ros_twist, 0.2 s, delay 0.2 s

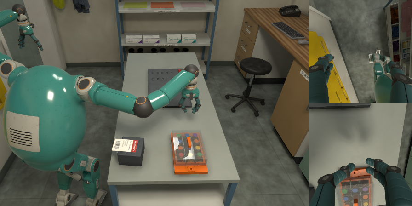R 191 -729 972, 3 -5 -100, 28 -96 6, 25, tips 0 -22 145, 12 20 147, -12 20 147. L 375 355 1126, 0 0 -100, 0 -100 0, 126, tips 0 75 145, 12 -74 147, -12 -74 147. Base. Camera -815 -812 1772, 77 21 -61, 27 -96 0

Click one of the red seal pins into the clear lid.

right_twist: {linear: {x: 0.000, y: 0.000, z: 0.000}, angular: {x: 0.00, y: 0.00, z: 0.00}}
right_gripper: {position: 0.025}
right_thumb: {thumb_x: 0.000, thumb_y: 0.000, thumb_z: 0.000}
right_index: {index_x: 0.000, index_y: 0.000, index_z: 0.000}
right_middle: {middle_x: 0.000, middle_y: 0.000, middle_z: 0.000}
left_twist: {linear: {x: 0.000, y: 0.000, z: 0.000}, angular: {x: 0.00, y: 0.00, z: 0.00}}
left_gripper: {position: 0.126}
left_thumb: {thumb_x: 0.000, thumb_y: 0.000, thumb_z: 0.000}
left_index: {index_x: 0.000, index_y: 0.000, index_z: 0.000}
left_middle: {middle_x: 0.000, middle_y: 0.000, middle_z: 0.000}
cmd_vel: {linear: {x: 0.304, y: 0.044}, angular: {z: -0.01}}
